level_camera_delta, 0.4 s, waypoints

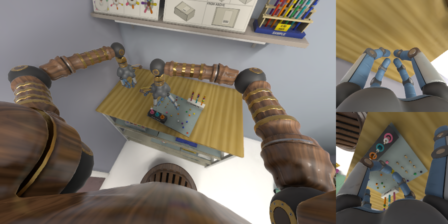R -50 636 491, 0 100 0, 47 0 88, 8, tips 0 -14 162, 133 0 168, 0 14 163, -132 0 168. L -302 652 679, 0 100 0, 87 0 -49, 19, tips 0 20 179, 20 0 179, 0 -19 179, -19 0 179. Base. Camera 1613, 0 84 54, 100 0 0

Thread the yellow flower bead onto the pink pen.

R436467469500464500492t500502499i501500499m500497498r500500500 L500500500500500499499i500500500m500500500r500500500 B500500500
